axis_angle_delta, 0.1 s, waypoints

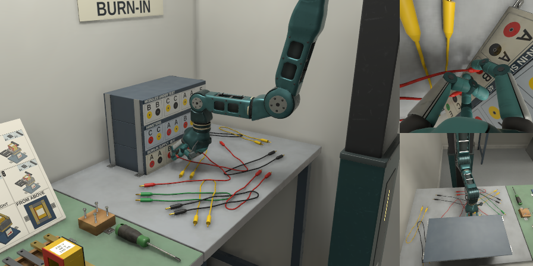R 499 52 882, 64 1 -77, 77 0 64, 30, tips 0 30 106, 17 10 152, -18 10 152. Base. Camera -317 1080 1441, 54 -77 -34, -82 -58 -1

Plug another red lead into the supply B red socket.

position: 0.0 -0.1 0.1; rotation: -0.11 0.99 0.01 0.7; gripper: 2.0; thumb: 0.0 0.0 0.1; index: -0.9 -0.5 0.0; middle: 0.9 -0.5 0.0
base: 0.0 0.0 -0.1
